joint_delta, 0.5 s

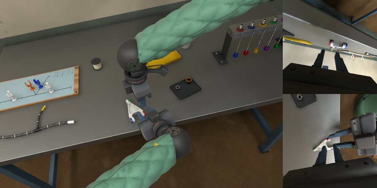R joints -50 142 43 105 116 -66 -11, 767 -240 108, -1 0 -100, -87 50 0, 22. L joints 94 12 -105 112 21 -73 98, 751 -232 53, 84 -33 -44, 36 93 0, 33. Torso joints 553. Camera 455 40 670, 46 -42 -78, -76 -64 -11

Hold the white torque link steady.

R415546555454468510450500 L494497498497495499501500 T499
